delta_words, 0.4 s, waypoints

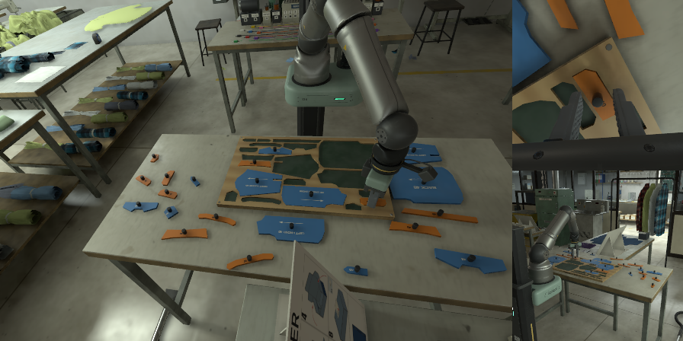R 250 580 436, 0 100 0, -58 0 -81, 33. Base. Camera 616, -9 71 70, 99 12 0

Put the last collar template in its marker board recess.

R right 34 up 26 near 36 cw 13 B500500500
